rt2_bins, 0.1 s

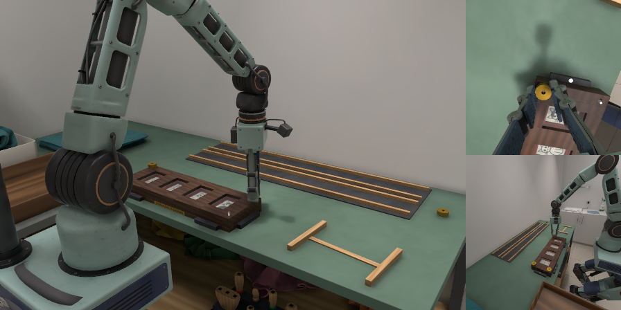R 443 -44 60, 0 -1 -100, -89 -46 0, 24. Base. Camera -336 -601 512, 73 58 -35, 61 -79 -3

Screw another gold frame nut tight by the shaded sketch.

0 128 128 128 128 128 123 228 128 128 128
